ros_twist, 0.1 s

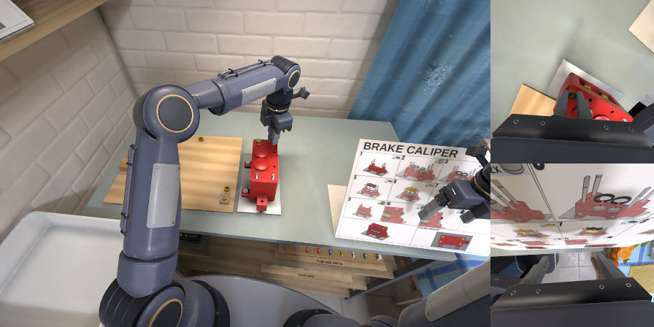R 383 -420 967, 0 1 -100, 12 -99 -1, 92. L 569 30 967, 0 1 -100, -84 -54 0, 16. Base. Head 12 50. Camera 48 15 1462, 62 13 -77, 20 -98 0

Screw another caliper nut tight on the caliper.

right_twist: {linear: {x: 0.000, y: 0.000, z: 0.000}, angular: {x: 0.00, y: 0.00, z: 0.00}}
right_gripper: {position: 0.092}
left_twist: {linear: {x: 0.000, y: 0.000, z: 0.000}, angular: {x: 0.00, y: 0.01, z: -2.17}}
left_gripper: {position: 0.000}
cmd_vel: {linear: {x: 0.000, y: 0.000}, angular: {z: 0.00}}
head: {pan: 0.00, tilt: 0.00}
